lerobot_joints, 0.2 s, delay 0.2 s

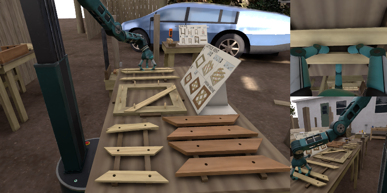R joints -46 35 40 -41 -73 -89, 467 297 865, 0 0 -100, -83 56 0, 56, tips 0 -36 141, 31 18 142, -31 18 142. Torso joints 817. Base. Camera 340 -1089 1321, 7 89 -45, 100 -8 -1
{"j1.pos": -45.7, "j2.pos": 35.4, "j3.pos": 40.3, "j4.pos": -41.5, "j5.pos": -72.8, "j6.pos": -88.5, "grip.pos": 38, "thumb_x.pos": 0.0, "thumb_y.pos": -36.3, "thumb_z.pos": 141.5, "index_x.pos": 30.8, "index_y.pos": 17.8, "index_z.pos": 141.7, "middle_x.pos": -31.4, "middle_y.pos": 18.1, "middle_z.pos": 141.5, "t1.pos": 817.5, "forward.pos": 0.0, "left.pos": 0.0, "turn_left.pos": 0.0}

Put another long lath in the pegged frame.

{"j1.pos": -46.1, "j2.pos": 37.2, "j3.pos": 36.1, "j4.pos": -42.0, "j5.pos": -71.1, "j6.pos": -86.5, "grip.pos": 30, "thumb_x.pos": 0.0, "thumb_y.pos": -30.4, "thumb_z.pos": 138.2, "index_x.pos": 26.0, "index_y.pos": 15.3, "index_z.pos": 139.9, "middle_x.pos": -25.3, "middle_y.pos": 14.5, "middle_z.pos": 139.7, "t1.pos": 817.5, "forward.pos": 0.0, "left.pos": 0.0, "turn_left.pos": 0.0}
